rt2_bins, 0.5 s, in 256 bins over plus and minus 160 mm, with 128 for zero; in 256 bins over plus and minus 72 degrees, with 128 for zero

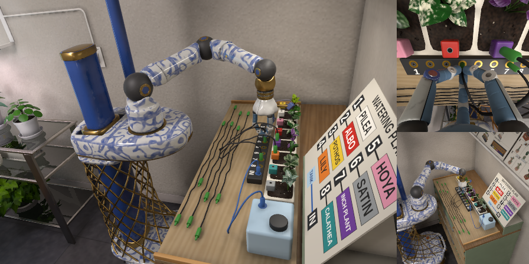R 531 64 79, 1 -3 -100, -50 -86 2, 4, tips 0 -12 146, 8 4 146, -8 5 147. Base. Camera 622 -910 661, -31 81 -50, 95 29 -11

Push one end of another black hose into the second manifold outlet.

0 128 128 128 128 128 128 219 128 128 128 129 129 128 126 129 127 128 128 128
